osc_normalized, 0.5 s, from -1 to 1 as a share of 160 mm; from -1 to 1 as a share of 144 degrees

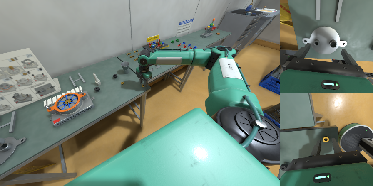R 552 -299 32, 1 0 -100, -97 -24 0, 38. L 495 511 75, 0 0 -100, 5 -100 0, 110. Base. Camera 121 -36 523, 56 -31 -77, -48 -88 0

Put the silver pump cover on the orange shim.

[0.000, 0.000, 0.000, 0.000, 0.000, 0.000, 0.31, -0.007, 0.013, -0.126, 0.000, 0.000, 0.028, -1.00, 0.000, 0.000, 0.000]
